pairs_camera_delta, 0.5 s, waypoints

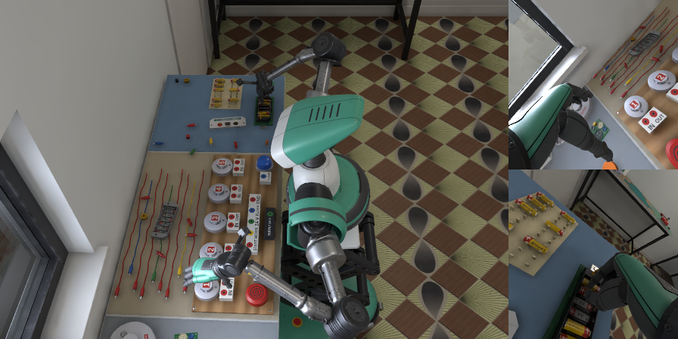R 35 -316 2245, 3 64 76, 6 -76 64, 0, tips 15 36 124, 16 56 126, 7 43 74, -10 40 66, -22 39 59. L -130 322 1457, 3 64 77, 95 22 -22, 96, tips 15 12 123, 21 -106 124, 4 -106 125, -13 -107 122, -28 -104 102. Base. Camera 1563, -4 -64 -77

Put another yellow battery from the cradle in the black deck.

R: position x=+0 y=+9 z=+12 rotation rx=+0.0 ry=-0.1 rz=+0.0 thumb thumb_x=+0 thumb_y=+6 thumb_z=+0 index index_x=+1 index_y=-6 index_z=-1 middle middle_x=+0 middle_y=+0 middle_z=+0 ring ring_x=+0 ring_y=+0 ring_z=+0 little little_x=+0 little_y=+0 little_z=+0 | L: position x=+0 y=+0 z=+0 | base forward=+0 left=+0 turn_left=+0.0
